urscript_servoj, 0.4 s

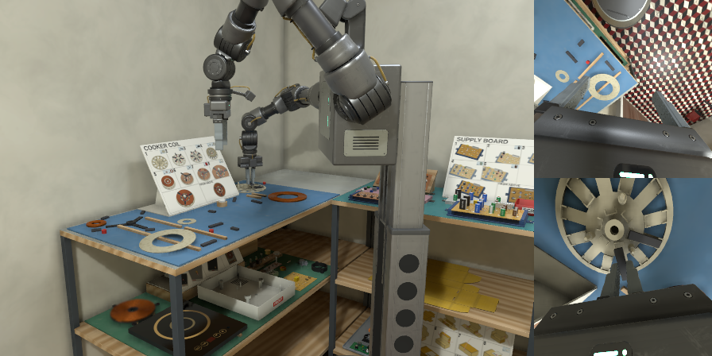R joints 94 75 -124 77 -61 8 -19, 398 -662 893, -1 0 -100, -92 -38 0, 13. L joints 145 6 -139 119 -31 33 -165, 441 115 1170, 0 0 -100, 0 100 0, 110. Torso joints 810. Base. Camera 303 1316 1312, 1 -98 -20, -100 -1 -1
servoj([1.6396, 1.3087, -2.1629, 1.3413, -1.0659, 0.1337, -0.3313]) # right
rq_move(225) # right
servoj([2.5345, 0.1033, -2.4210, 2.0700, -0.5497, 0.5679, -2.8712]) # left
rq_move(0) # left
set_torso([0.810])
set_base([0.000, 0.000, 0.0000])

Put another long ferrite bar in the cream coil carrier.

servoj([1.5581, 1.2814, -2.1653, 1.3063, -0.9831, 0.1463, -0.3213]) # right
rq_move(237) # right
servoj([2.5352, 0.1044, -2.4211, 2.0716, -0.5496, 0.5671, -2.8711]) # left
set_base([0.000, 0.000, 0.0003])
